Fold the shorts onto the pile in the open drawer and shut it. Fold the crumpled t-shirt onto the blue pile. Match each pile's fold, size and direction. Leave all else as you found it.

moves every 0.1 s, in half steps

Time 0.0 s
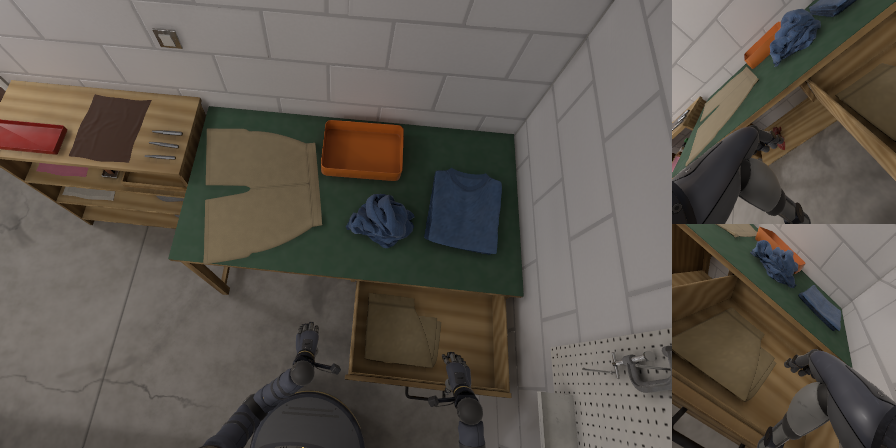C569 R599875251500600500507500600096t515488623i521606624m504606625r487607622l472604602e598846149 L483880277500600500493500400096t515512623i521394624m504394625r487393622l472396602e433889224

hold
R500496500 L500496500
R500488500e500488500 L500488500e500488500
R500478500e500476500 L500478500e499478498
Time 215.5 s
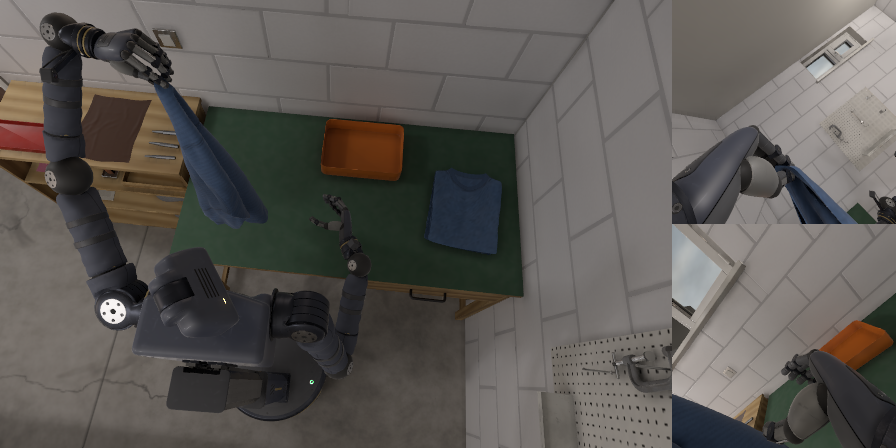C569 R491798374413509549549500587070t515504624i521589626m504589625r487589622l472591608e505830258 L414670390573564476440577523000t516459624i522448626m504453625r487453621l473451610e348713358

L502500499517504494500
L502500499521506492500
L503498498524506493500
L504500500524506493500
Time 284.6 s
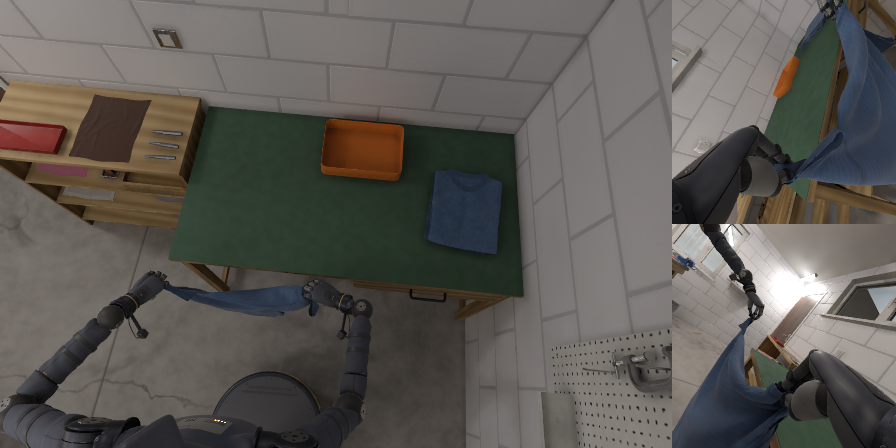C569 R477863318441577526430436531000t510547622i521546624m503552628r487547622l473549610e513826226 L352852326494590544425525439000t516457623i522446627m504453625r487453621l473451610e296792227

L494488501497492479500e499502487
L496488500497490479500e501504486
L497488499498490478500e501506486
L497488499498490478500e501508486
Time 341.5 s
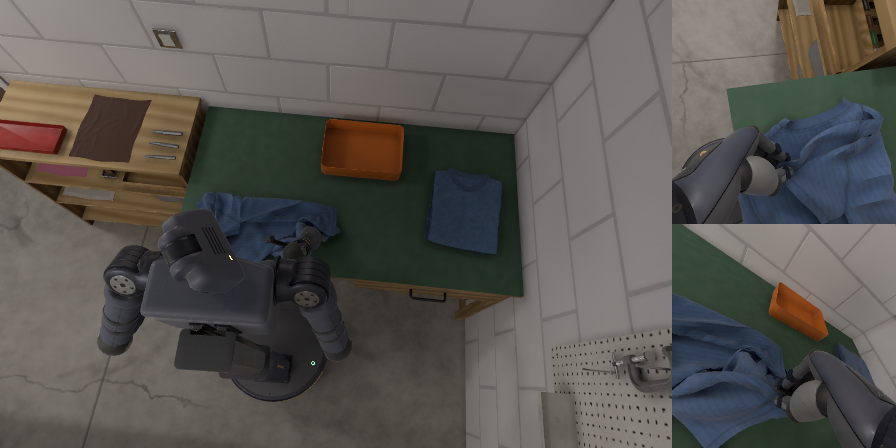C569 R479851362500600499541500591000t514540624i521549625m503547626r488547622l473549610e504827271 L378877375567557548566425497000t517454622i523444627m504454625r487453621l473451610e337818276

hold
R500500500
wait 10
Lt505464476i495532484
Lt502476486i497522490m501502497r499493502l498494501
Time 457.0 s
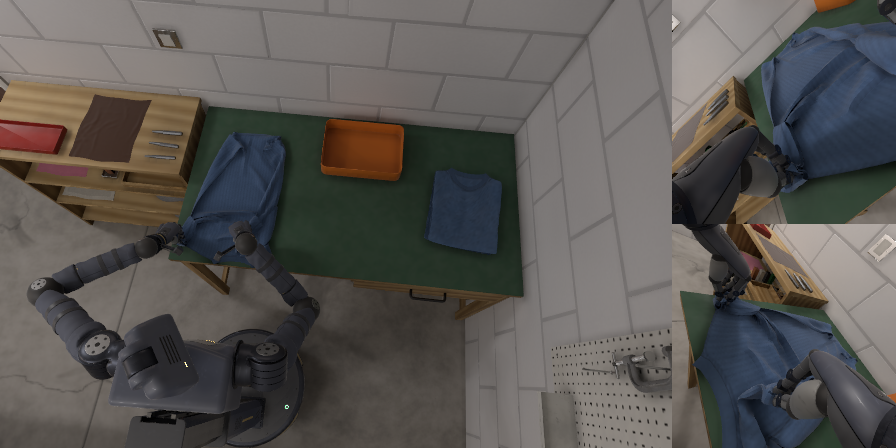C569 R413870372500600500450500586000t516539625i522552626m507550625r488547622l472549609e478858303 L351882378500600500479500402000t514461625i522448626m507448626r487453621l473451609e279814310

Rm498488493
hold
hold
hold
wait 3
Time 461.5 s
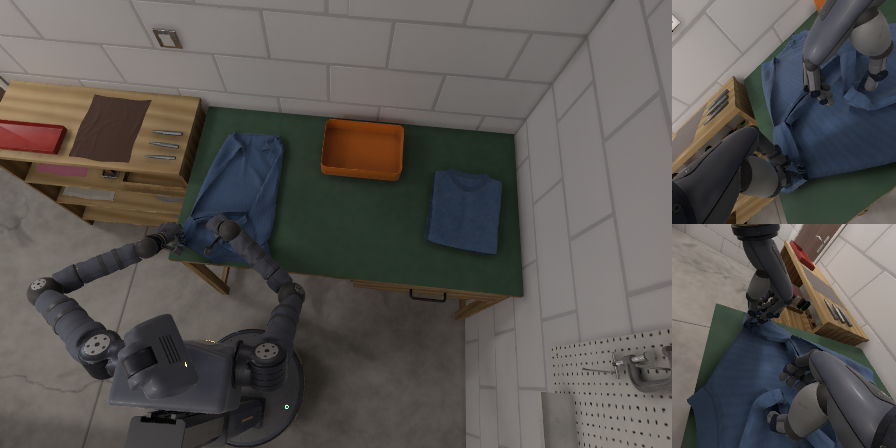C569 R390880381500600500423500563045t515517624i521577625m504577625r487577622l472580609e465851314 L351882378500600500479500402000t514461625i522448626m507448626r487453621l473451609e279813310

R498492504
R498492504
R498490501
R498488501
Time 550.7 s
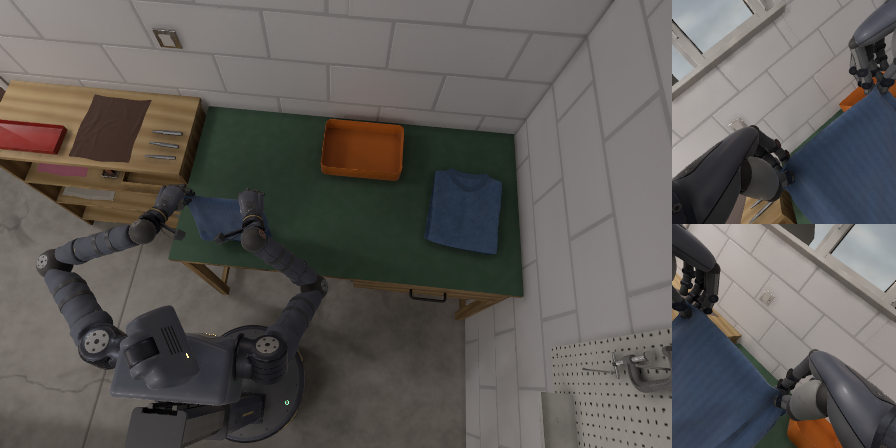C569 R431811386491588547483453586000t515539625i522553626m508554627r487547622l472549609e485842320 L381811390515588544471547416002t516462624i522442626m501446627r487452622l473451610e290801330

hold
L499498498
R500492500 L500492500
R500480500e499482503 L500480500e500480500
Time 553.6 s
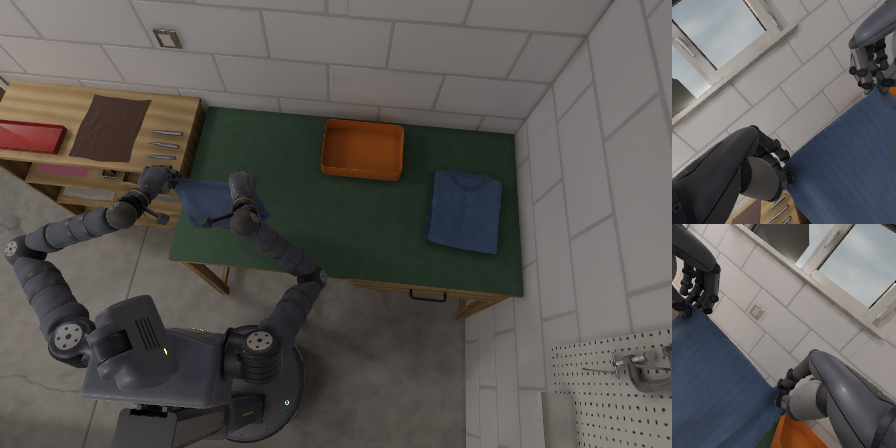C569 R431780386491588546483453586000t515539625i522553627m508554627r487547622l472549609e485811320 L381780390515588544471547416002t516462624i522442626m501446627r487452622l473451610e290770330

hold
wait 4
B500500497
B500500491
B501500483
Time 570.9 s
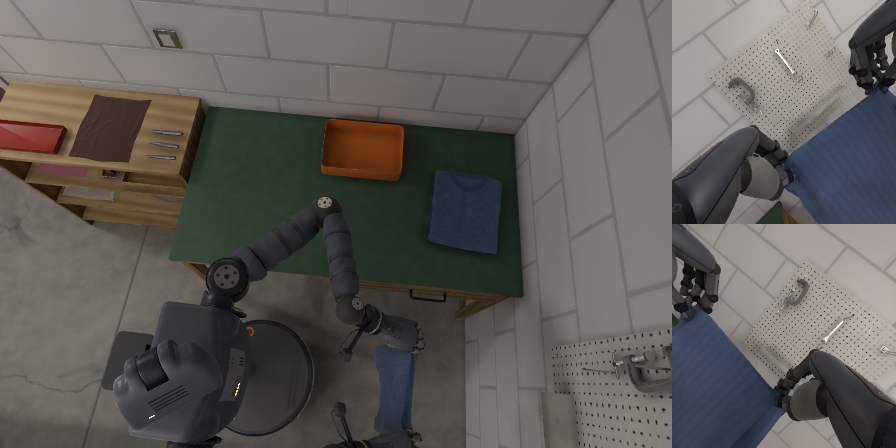C569 R547779215547588507587452513000t513539625i522552626m509555627r487547622l472549609e480811164 L554779265544588482418547533001t520460624i521442626m504447628r487453621l473451610e499770359

B543500499
B552500499
B556500500
B556500500
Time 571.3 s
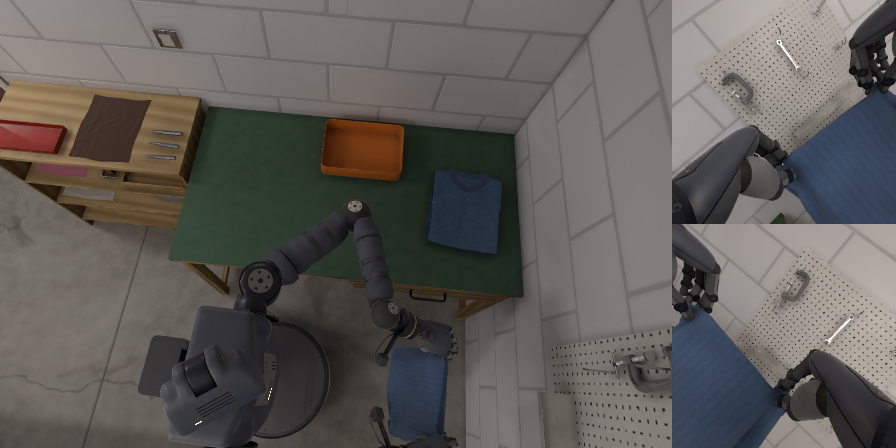C569 R571780212547588507587453513000t513539625i522552626m509555627r487547622l472549609e502811161 L577780262543588483418547533001t520460624i521442626m504447628r487453621l473451610e521770356

B551500500
B543500500
B531500500
B517500500
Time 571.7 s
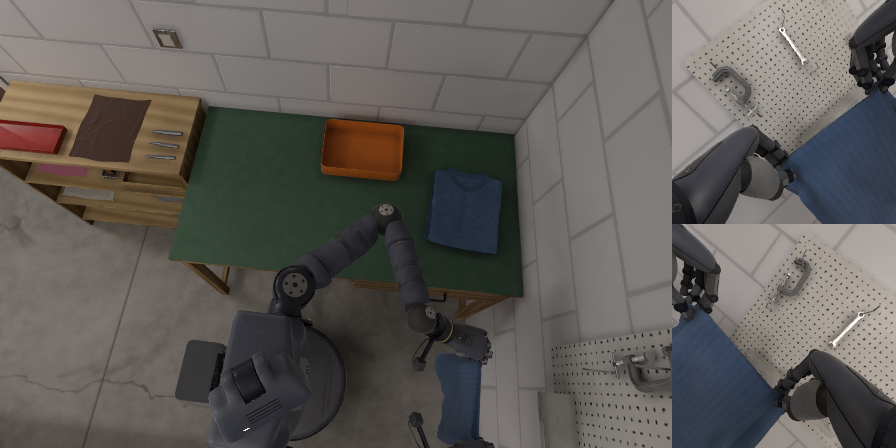C569 R591781209547588507587453513000t513539625i522552626m509555627r487547622l472549609e521811159 L597781259543589483418546533001t520460624i521442626m504447628r487453621l473451610e540770353

B505500502
B503500507
B507500516
B512500525
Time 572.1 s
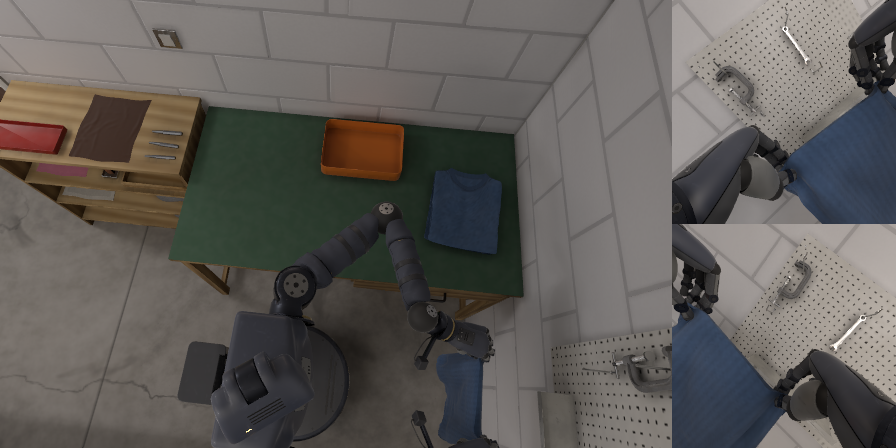C569 R592779212547588508587452514000t513539625i522552626m509555627r487547622l472549609e525811160 L597779262544588484417547531001t520460624i521442626m504447628r487453621l473451610e540770355

R513506502 B517500532
L509504504 B521501539
R502500503 B525501546
B528501552
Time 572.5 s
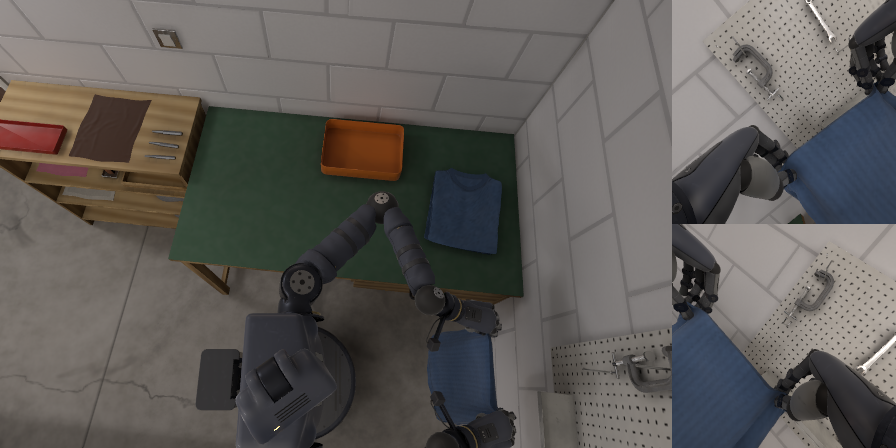C569 R606780228545588513585453525000t513539625i522552626m509555627r487547622l472549609e544811169 L605780279545588489414547521001t520460624i521442626m504447628r487453621l473451610e536770364

L498498504 B531501557
B533502564
R504502502 B536502569
B539503572
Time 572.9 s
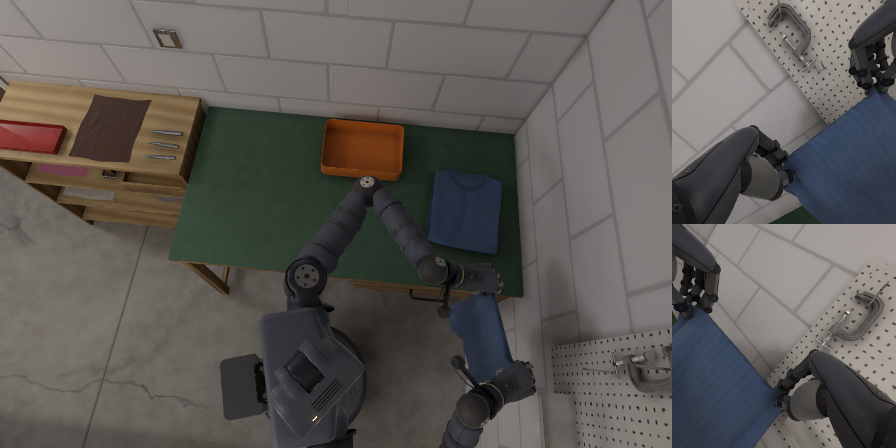C569 R621780257542588522578453540000t513539625i522552626m509555627r487547622l472549609e572811187 L610780307547588498412547504001t520460624i521442626m504447628r487453621l473451610e526770377

L498500504 B541503575
B542503578
B542503579
R498498501 B543503580
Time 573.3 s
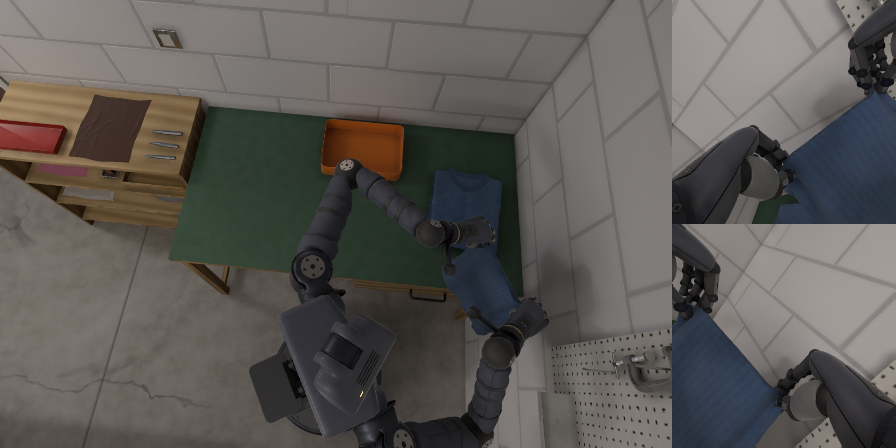C569 R632780298536588531566453558000t513539625i522552626m509555627r487547622l472549609e602811218 L610780343546588509413547483001t519460624i521442626m504447628r487453621l473451610e512770391

B543504580
B543504581
B542504578
B541503574
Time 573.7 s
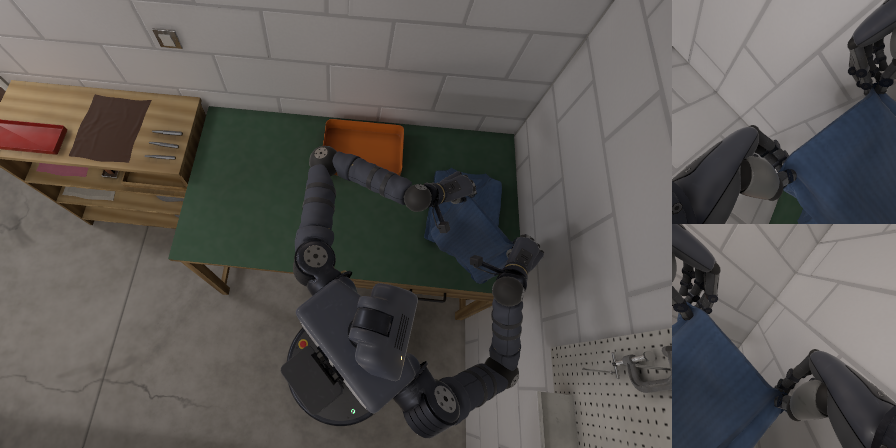C569 R634780336528588538552453571000t513539625i522552626m509555627r487547622l472549609e624811256 L602780375543588519419547464001t519460624i521442626m504447628r487453621l473451610e493770401

B539503571
B537503569
R498498497 B535503565
B532502559
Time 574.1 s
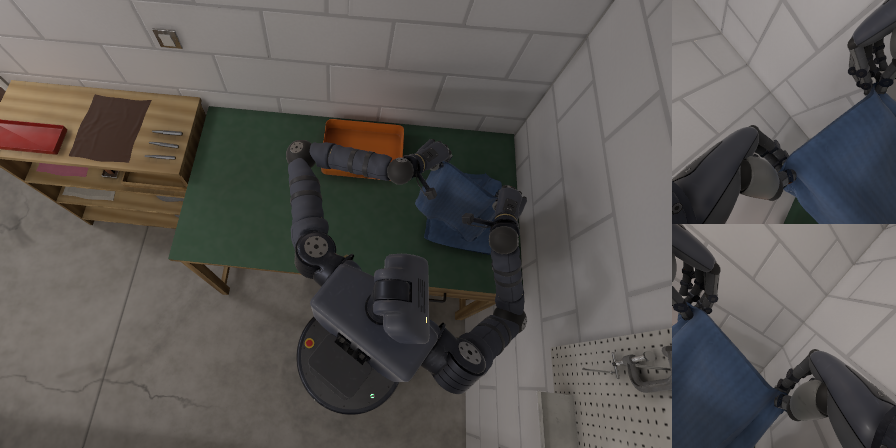C569 R625780378518588544533453582000t513539625i522552626m509555627r487547622l472549609e635811293 L585780408537588529431547445001t519460624i521442626m504447628r487453621l473451610e475770406

B529502553
R500498496 B526502548
B522502541
L500498496 B518501532
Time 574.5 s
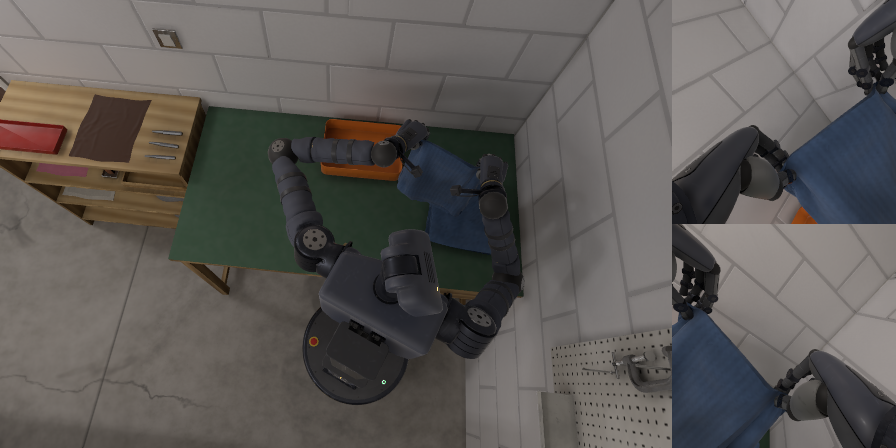C569 R616780400512588546521453586000t513540625i522552626m509555627r487547622l472549609e637811319 L572780425533588533439547436001t519460624i521442626m504447628r487453621l473451610e463770407

R501498495 B514501525
L502498496 B510501520
B506501513
hold
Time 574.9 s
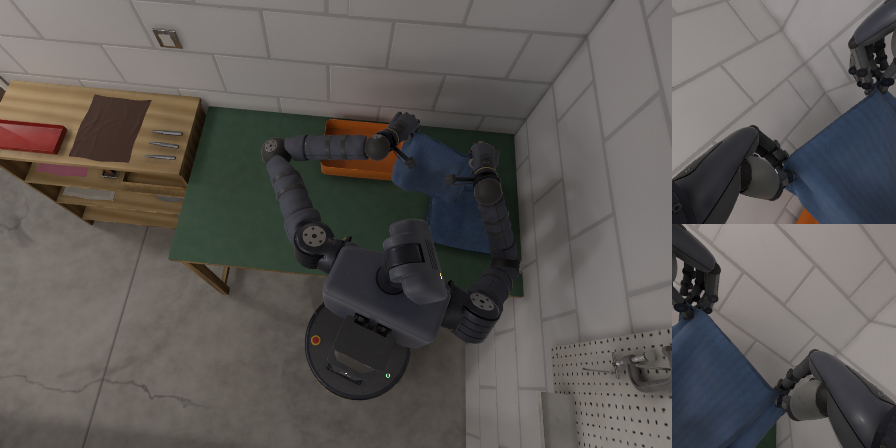C569 R611780411508588546515453587000t513540625i522552626m509555627r487547622l472549609e638811330 L565780433530588536444547432001t519460624i521442626m504447628r487453621l473451610e459770408

L500498496
hold
hold
hold
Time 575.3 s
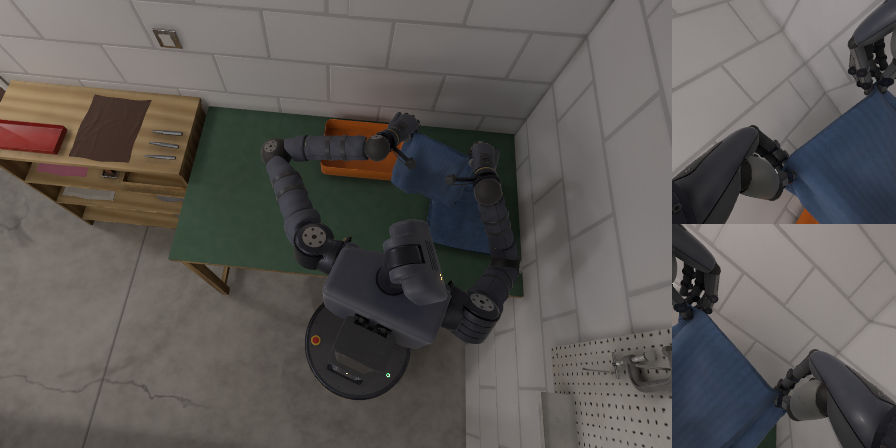C569 R611780410508588547515453587000t513540625i522552626m509555627r487547622l472549609e638811330 L565780432530588536444547432001t519460624i521442626m504447628r487453621l473451610e459770408

hold
hold
hold
B500500500
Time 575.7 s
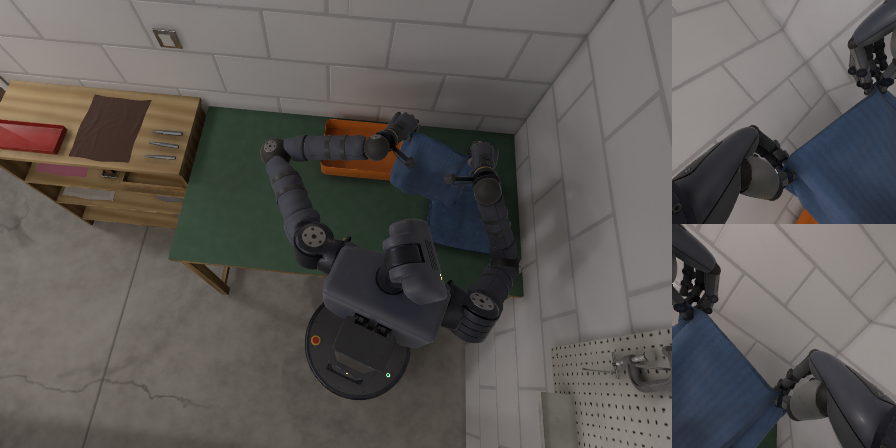C569 R610780411508588547515453587000t513540625i522552626m509555627r487547622l472549609e638811330 L565780432530588536444547432001t519460624i521442626m504447628r487453621l473451610e458770407

hold
hold
hold
hold
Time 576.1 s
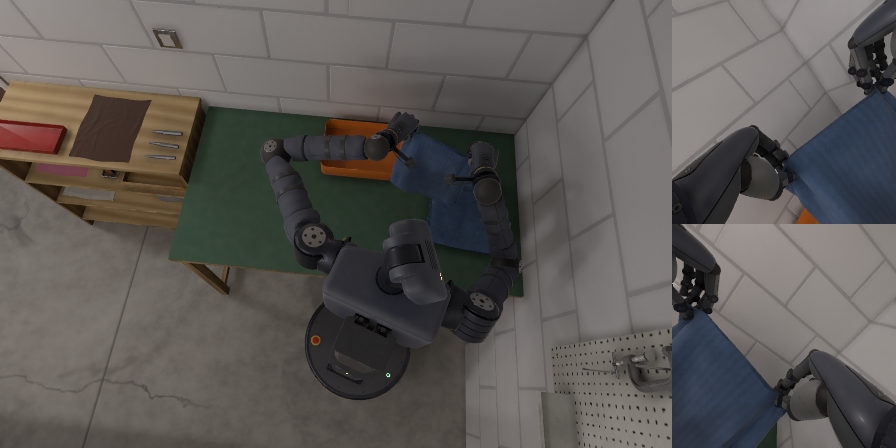C569 R610780411508588547515453587000t513540625i522552626m509555627r487547622l472549609e638811330 L565780432530588536444547432001t519460624i521442626m504447628r487453621l473451610e458770407

hold
hold
hold
hold
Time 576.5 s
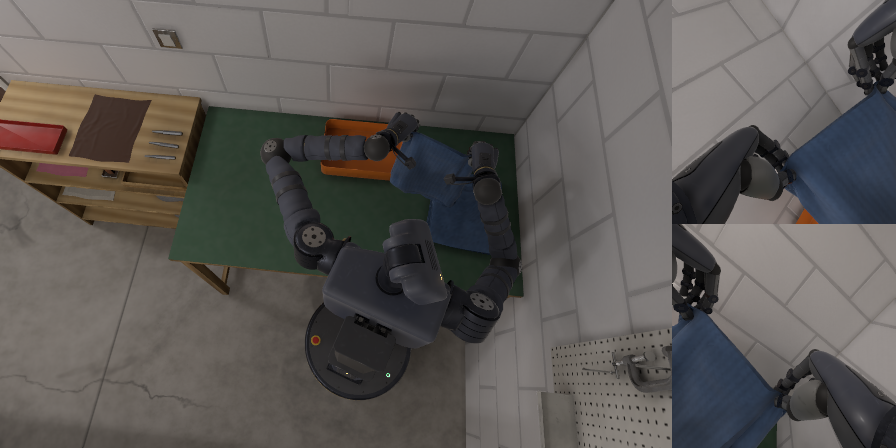C569 R611780411508588547515453587000t513540625i522552626m509555627r487547622l472549609e638811330 L565780432530588536444547432001t519460624i521442626m504447628r487453621l473451610e458770407

hold
hold
hold
hold
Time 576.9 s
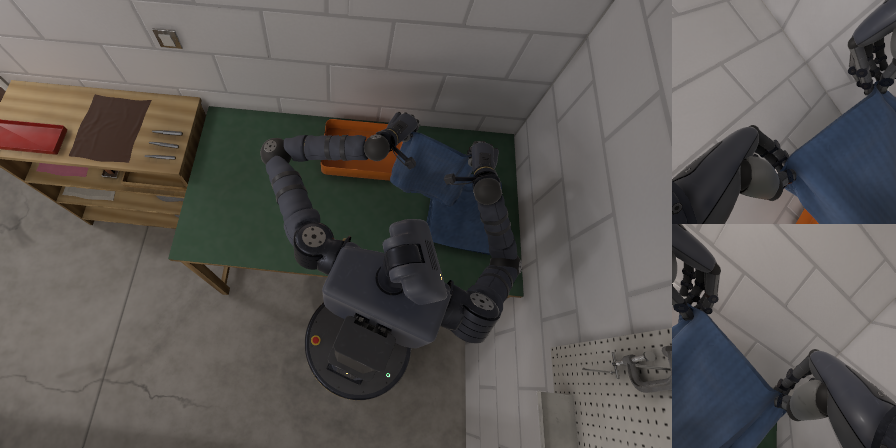C569 R611780411508588547515453587000t513540625i522552626m509555627r487547622l472549609e638811330 L565780432530588536444547432001t519460624i521442626m504447628r487453621l473451610e458770407

hold
hold
hold
hold
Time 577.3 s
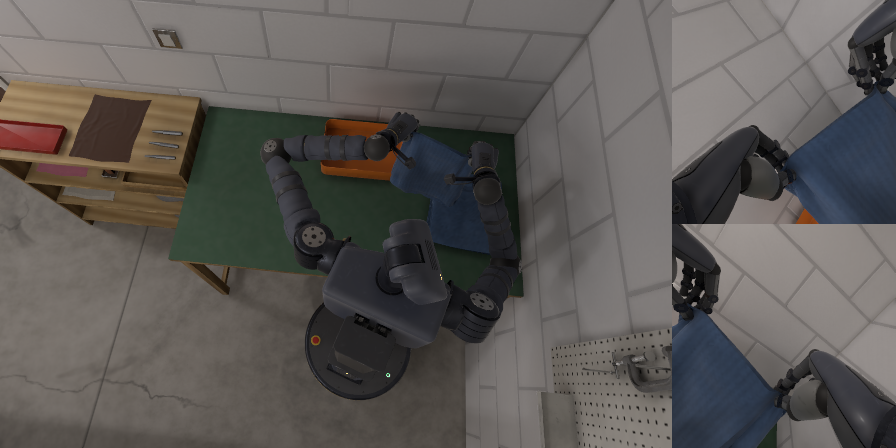C569 R611780411508588547515453587000t513540625i522552626m509555627r487547622l472549609e638811330 L565780432530588536444547432001t519460624i521442626m504447628r487453621l473451610e458770407

hold
hold
R506498506 L504498502
R513498513500498500500 L510498505500498500500
R521498520502496499500 L518498510502496499500
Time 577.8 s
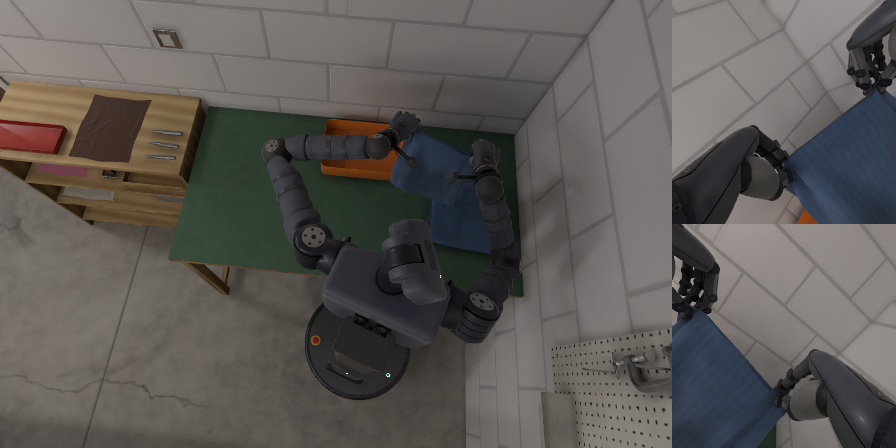C569 R612780413508588547514453587000t513540625i522552626m509555627r487547622l472549609e638811330 L566780433530588536444547431001t519460624i521442626m504447628r487453621l473451610e460770408

R527498526503494501500 L524496513502494499500
R535496530503494501500 L529496517502494499500
R539496535502494499500 L531496521502494499500
R541496536502494499500 L534498522502494499500
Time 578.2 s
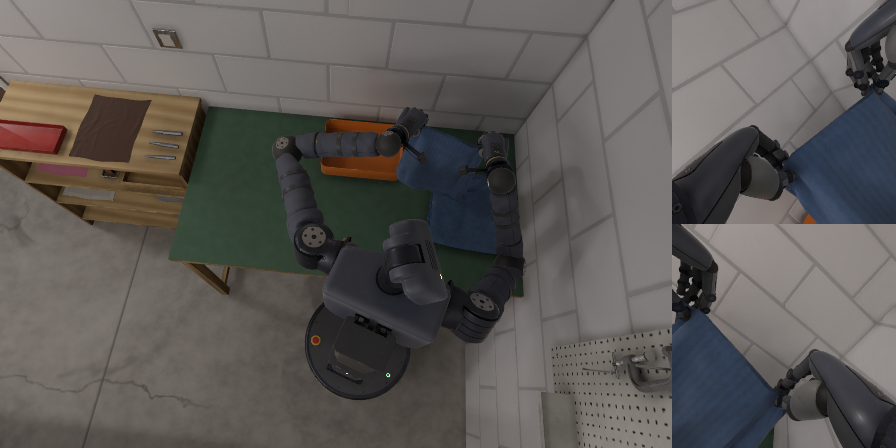C569 R620779420506587548510452587000t513540625i522552626m509555627r487547622l472549609e640809329 L573779438529588539448548430001t519460624i521442626m504447628r487453621l473451610e467771410

R539496537503494501500 L535496523502492499500
R541498536503492501500 L535496523502492499500
R542498535503492501500 L535498523503494498500
R541498534503494501500 L537498522503494498500
